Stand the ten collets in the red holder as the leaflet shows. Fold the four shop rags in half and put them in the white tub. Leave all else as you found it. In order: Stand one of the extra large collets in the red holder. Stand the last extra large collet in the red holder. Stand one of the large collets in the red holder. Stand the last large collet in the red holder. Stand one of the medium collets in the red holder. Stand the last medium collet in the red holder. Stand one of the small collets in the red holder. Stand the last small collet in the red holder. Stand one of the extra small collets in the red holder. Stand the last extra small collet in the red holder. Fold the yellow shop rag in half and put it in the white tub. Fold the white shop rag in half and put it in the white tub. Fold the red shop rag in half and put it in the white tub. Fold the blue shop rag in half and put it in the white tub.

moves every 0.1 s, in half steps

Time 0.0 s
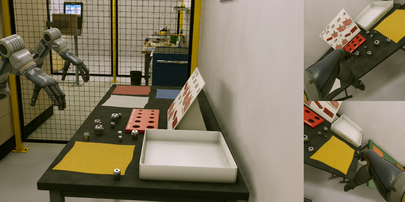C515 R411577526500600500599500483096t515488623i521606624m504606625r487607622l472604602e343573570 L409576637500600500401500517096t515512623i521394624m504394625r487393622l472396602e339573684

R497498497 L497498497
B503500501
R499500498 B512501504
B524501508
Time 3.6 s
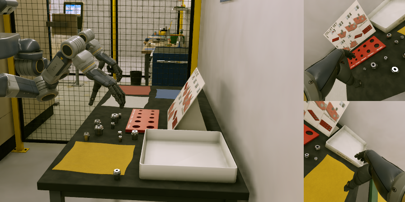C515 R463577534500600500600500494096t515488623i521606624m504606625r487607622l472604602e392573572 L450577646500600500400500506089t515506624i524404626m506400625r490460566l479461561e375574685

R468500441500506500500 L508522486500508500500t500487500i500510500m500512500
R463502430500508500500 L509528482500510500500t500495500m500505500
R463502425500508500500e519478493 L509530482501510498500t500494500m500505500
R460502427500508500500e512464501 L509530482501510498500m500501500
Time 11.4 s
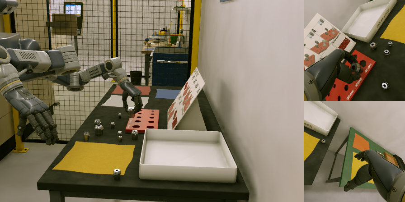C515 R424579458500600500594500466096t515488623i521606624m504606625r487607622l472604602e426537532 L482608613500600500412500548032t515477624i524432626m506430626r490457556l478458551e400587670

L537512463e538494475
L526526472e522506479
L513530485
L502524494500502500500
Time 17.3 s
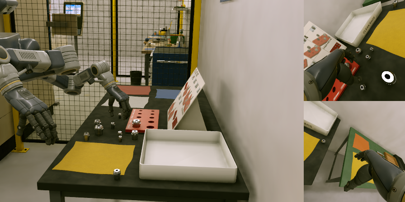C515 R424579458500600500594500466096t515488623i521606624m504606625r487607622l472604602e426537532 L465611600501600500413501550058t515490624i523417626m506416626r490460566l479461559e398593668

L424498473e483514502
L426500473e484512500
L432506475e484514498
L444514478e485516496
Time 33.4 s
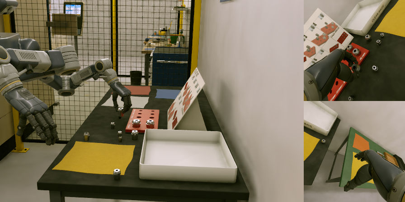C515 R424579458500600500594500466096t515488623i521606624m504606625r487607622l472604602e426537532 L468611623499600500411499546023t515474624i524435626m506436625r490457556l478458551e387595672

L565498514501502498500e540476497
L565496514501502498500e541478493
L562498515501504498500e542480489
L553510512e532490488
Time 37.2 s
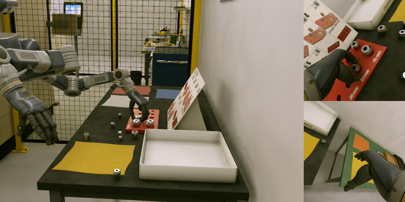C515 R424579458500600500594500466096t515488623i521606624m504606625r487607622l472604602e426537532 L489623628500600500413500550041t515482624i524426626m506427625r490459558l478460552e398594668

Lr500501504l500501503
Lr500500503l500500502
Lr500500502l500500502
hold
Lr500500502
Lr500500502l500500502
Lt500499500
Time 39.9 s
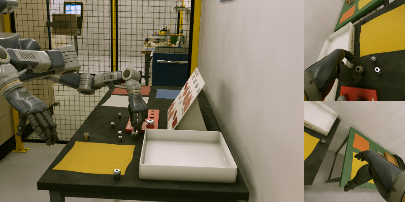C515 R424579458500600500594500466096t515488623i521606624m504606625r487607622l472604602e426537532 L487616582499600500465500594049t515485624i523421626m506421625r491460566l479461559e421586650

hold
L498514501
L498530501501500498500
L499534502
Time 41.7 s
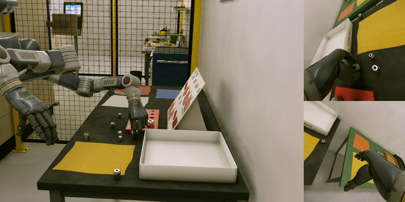C515 R424579458500600500594500466096t515488623i521606624m504606625r487607622l472604602e426537532 L487624582500600500465500594028t515476625i523433625m506433626r491460566l479461559e419589650

Lt500496499i500504499m500502499
Lt501488497i499509499m500505498r499500498l500500498
Lt501480494i499512497m500509496r500500497
Lt502479494m500510496l501500497
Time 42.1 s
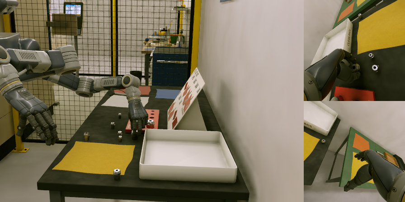C515 R424579458500600500594500466096t515488623i521606624m504606625r487607622l472604602e426537532 L487624582500600500465500594025t515474624i524434626m506434625r490460564l479461558e419590650

Lt502478494i499512497m500511496r500500497
Lr500500497l501499497
hold
Lr500500497l500500498
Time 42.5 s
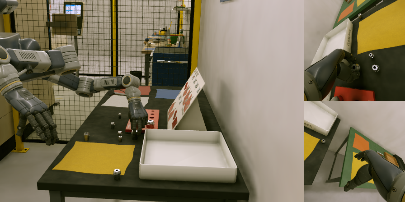C515 R424579458500600500594500466096t515488623i521606624m504606625r487607622l472604602e426537532 L487624582500600500465500594024t515474624i525435626m507434625r490460561l479460555e419590650

L498488499l500500498
L498474499t503479493r500499497l500500498
L496454499500496500500
L496434499500490500500
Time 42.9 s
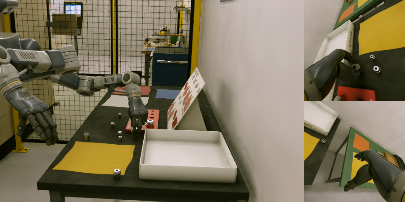C515 R424579458500600500594500466096t515488623i521606624m504606625r487607622l472604602e426537532 L487619582500600500464500593024t515474624i525435626m507434625r491459558l479460552e420588651

L501428511501486498500r499499498l500499499
L509438527500482500500e503468518
L517458544500478500500e499474520
L523480560500478500500e490488520
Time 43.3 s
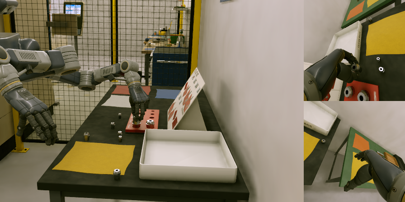C515 R424579458500600500594500466096t515488623i521606624m504606625r487607622l472604602e426537532 L488607586501600500454500589024t515473624i525435626m507434625r490459556l479459551e420581654

L526494570500478500500t504479494r500498499l500499499e486496521
L526498570500478500500e486496519
L526498570500478500500e487496517
L527498568500478500500e489494516
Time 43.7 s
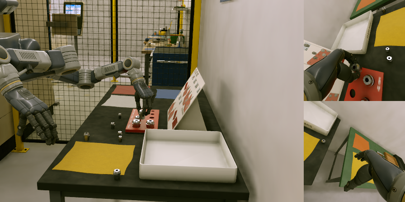C515 R424579458500600500594500466096t515488623i521606624m504606625r487607622l472604602e426537532 L495606603500600500438500578024t516474624i525435626m507435625r490457556l478458551e417581659

L527498568500478500500
L526496570501478498500
L526498570501478498500
L525504567500478500500
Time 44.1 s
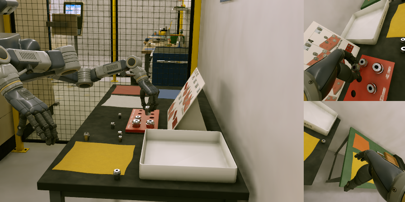C515 R424579458500600500594500466096t515488623i521606624m504606625r487607622l472604602e426537532 L502606618501600500426501567024t516474624i525435626m507435625r490457556l478458551e415580662

L521518553500480500500
L512538530502480501500e491512502
L503544511502484501500e489516501
L499536502501488498500e490518499
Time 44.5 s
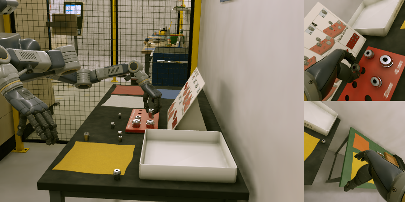C515 R424579458500600500594500466096t515488623i521606624m504606625r487607622l472604602e426537532 L505614627500600500417500555024t516474624i525435626m507435625r490457556l478458551e413582663

L496522499501492498500
L496508499
hold
hold
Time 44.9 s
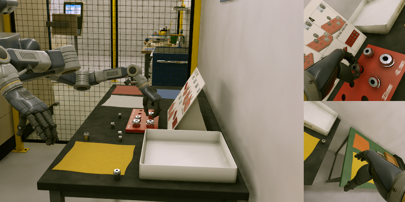C515 R424579458500600500594500466096t515488623i521606624m504606625r487607622l472604602e426537532 L505617627500600500415500552024t516474624i525435626m507435625r490457556l478458551e412584663

hold
L499498498
L499500498
L498504499i497512496
L498506499
L498508499
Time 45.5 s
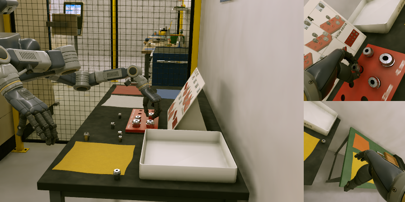C515 R424579458500600500594500466096t515488623i521606624m504606625r487607622l472604602e426537532 L505618627500600500415500552024t516474624i524435626m507435625r490457556l478458551e412585662

L497508497
L497508497
L498508499
L498508499
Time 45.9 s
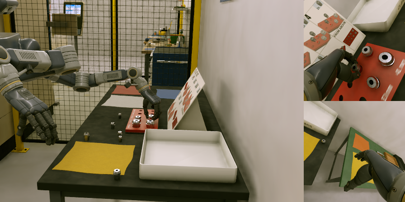C515 R424579458500600500594500466096t515488623i521606624m504606625r487607622l472604602e426537532 L505621627500600500415500552024t516474624i523435626m507435625r490457556l478458551e411586662

L499508498
L499506498
L496504499
hold
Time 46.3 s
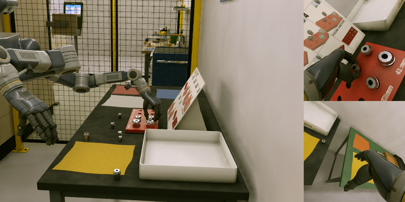C515 R424579458500600500594500466096t515488623i521606624m504606625r487607622l472604602e426537532 L506622627501600500415500552024t516474624i523435626m507435625r490457556l478458551e411587662

hold
hold
Lt501489497i499506498m500505498
L498500499t501500500i500500501m500501500
Lt500502500i500499500m500499500
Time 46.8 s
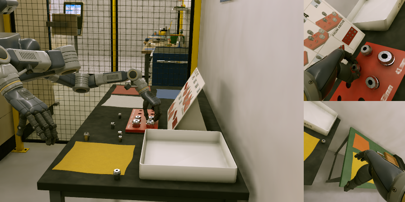C515 R424579458500600500594500466096t515488623i521606624m504606625r487607622l472604602e426537532 L506622627501600500415500552026t516475624i523434626m507434625r490457556l478458551e411587662

Lt500503500i500498500m500497500
Lt500503500i500496499m500496500
Lt500507500i500491500m500491500r500501502l500501501
Lt499505500i500492500r500504503l501502505
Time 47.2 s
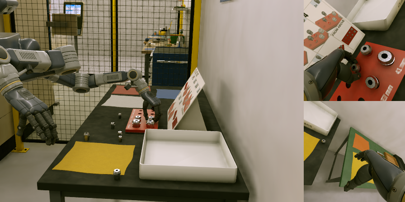C515 R424579458500600500594500466096t515488623i521606624m504606625r487607622l472604602e426537532 L506623627500600500415500552032t516478624i523431626m507431626r490457556l478458551e411587662

Lr500501505l500501504
Lr500501504l501502504
Lr500499505l500501504
Lr500501505l501501504
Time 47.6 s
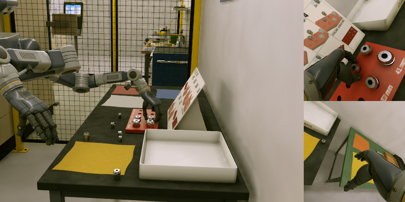C515 R424579458500600500594500466096t515488623i521606624m504606625r487607622l472604602e426537532 L506623627500600500415500552043t515482624i523424626m507424626r490459562l479461556e411587662

hold
Lr500500502
Lr500500501l500500501
Lr500500501
L496490499t500499500i500501500m500501500
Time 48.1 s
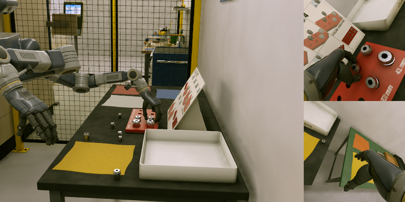C515 R424579458500600500594500466096t515488623i521606624m504606625r487607622l472604602e426537532 L505623627500600500415500552044t515482624i523424626m507424626r490460566l479461559e411587662

L496472499
L495452496
L488436490
L470442479e498478514
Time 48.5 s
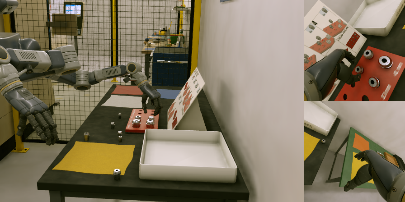C515 R424579458500600500594500466096t515488623i521606624m504606625r487607622l472604602e426537532 L504612625501600500415501552042t515482624i523425626m507425626r490460566l479461560e412583663

L449466465500502500500e483496518
L436490455e475514516
L430498452e474520511
L430498452499502502500e477520508
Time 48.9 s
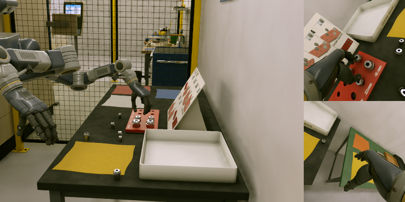C515 R424579458500600500594500466096t515488623i521606624m504606625r487607622l472604602e426537532 L490609616501600500415501553042t515482624i523425626m507425626r490460566l479461560e406585667

L432498454e479518507
L432500454e480516505
L432500452e482514503
L432498452500502500500
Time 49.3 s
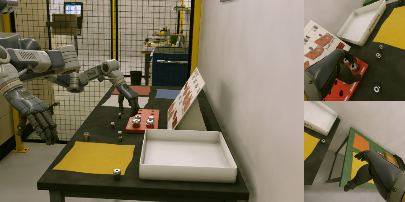C515 R424579458500600500594500466096t515488623i521606624m504606625r487607622l472604602e426537532 L475609606501600500416500554042t515482624i523425626m507425626r490460566l479461560e401589668

L432498452
L432500452499502502500
L432500452
L432498452
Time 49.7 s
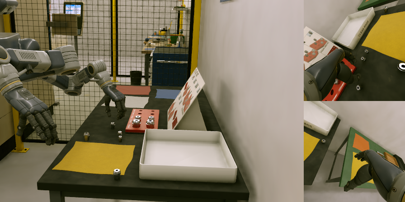C515 R424579458500600500594500466096t515488623i521606624m504606625r487607622l472604602e426537532 L461609595500600500416500555042t515482624i523425626m507425626r490460566l479461560e399593668

L432498452500502500500e504504495
L432498452e508502494
L432500454e513504489
L432500454499502502500e517506484
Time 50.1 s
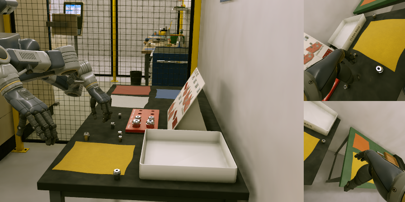C515 R424579458500600500594500466096t515488623i521606624m504606625r487607622l472604602e426538532 L446609585500600500417501555042t515482624i523425626m507425626r490460566l479461560e400594666

L432500452e522504479
L441510459500502500500
L455528469
L470538479
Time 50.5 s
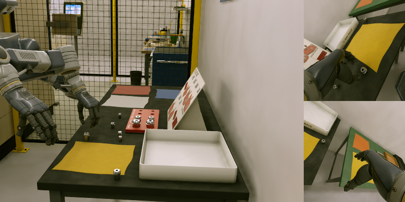C515 R424579458500600500594500466096t515488623i521606624m504606625r487607622l472604602e426537532 L435613577500600500417501556042t515482624i523425626m507425626r490460566l479461560e402597662

L486536492500502500500
L496524499
L500510500
hold
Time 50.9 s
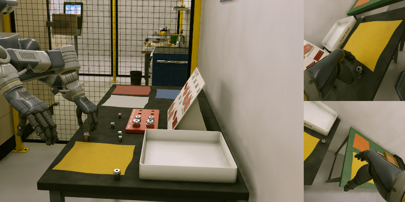C515 R424579458500600500594500466096t515488623i521606624m504606625r487607622l472604602e426537532 L434618577500600500418500557042t515482624i523425626m507425626r490460566l479461560e399600662

L498500499
hold
hold
hold
L498500501
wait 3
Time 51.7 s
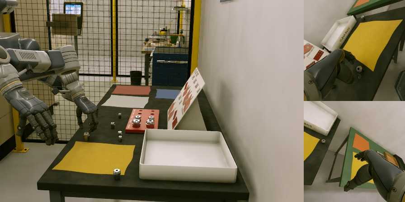C515 R424579458500600500594500466096t515488623i521606624m504606625r487607622l472604602e426537532 L434618577500600500418500557042t515482624i523425626m507425626r490460566l479461560e398600662

L498512499
L498526499
L500530500
L498528499
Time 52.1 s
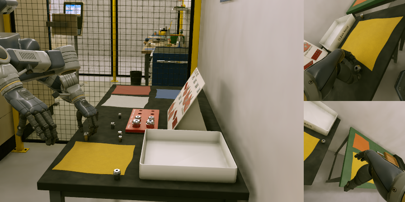C515 R424579458500600500594500466096t515488623i521606624m504606625r487607622l472604602e426537532 L434623577500600500418500557042t515482624i523425626m507425626r490460566l479461560e395602662

L498516501
L498504499500500500500
L498500499
hold
Lt500496500i500505500m500505500
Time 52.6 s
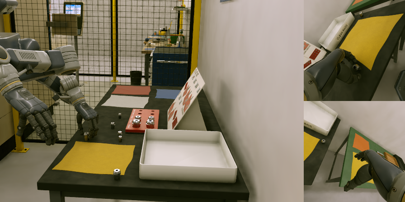C515 R424579458500600500594500466096t515488623i521606624m504606625r487607622l472604602e426537532 L434625577500600500418500557042t515482624i523425626m507425626r490460566l479461560e393603663

Lt500495500i500506500m500506500
Li500506500m500506500
Lt500496500i500506500m500506500
Lt500496500i500506500m500506500
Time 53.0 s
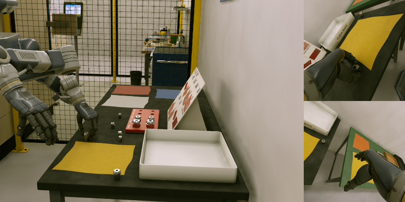C515 R424579458500600500594500466096t515488623i521606624m504606625r487607622l472604602e426537532 L434625577500600500418500557028t516476624i523433626m507433626r490460566l479461560e393603663

Lt500496500i500506500m500506500
Lt499496500i500506500m500506500
Lt499496500i500507500m500506500
Lt499500500i500502499m500506499
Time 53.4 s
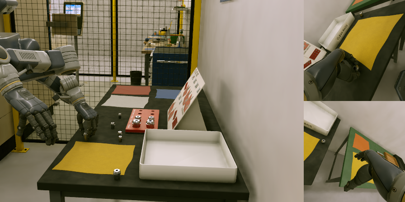C515 R424579458500600500594500466096t515488623i521606624m504606625r487607622l472604602e426537532 L434625577500600500418500557020t515474625i524439626m507439626r490460566l479461560e393603663

Lt501494498i500504498m499503498r500500499
Lt502486496i499506497m499505497r500500497l500500498
Lt502485496l501500497
Lt501487497r500500497
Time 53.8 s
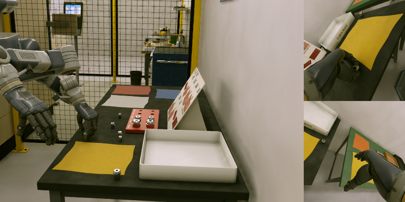C515 R424579458500600500594500466096t515488623i521606624m504606625r487607622l472604602e426537532 L434625577500600500418500557018t515472624i524439625m506440625r490460563l479461557e393603663

Lm500505498r500500497l501499497
Li499507498r500500497
Lt501487497r500500497l500500498
Lm500506497r500500497l500500498
